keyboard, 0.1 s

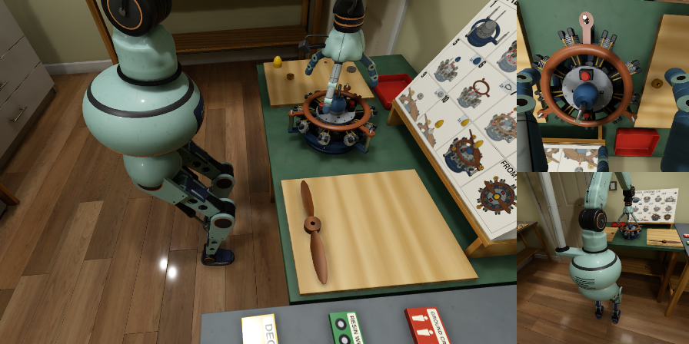R 176 412 642, -1 100 1, 39 -1 92, 142, tips 0 -96 137, 83 48 138, -83 48 137. Base. Camera 1342, -3 74 67, 100 4 0

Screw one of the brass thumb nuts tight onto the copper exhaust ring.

> a1 r9 w23 q2 thumb 0 2 1
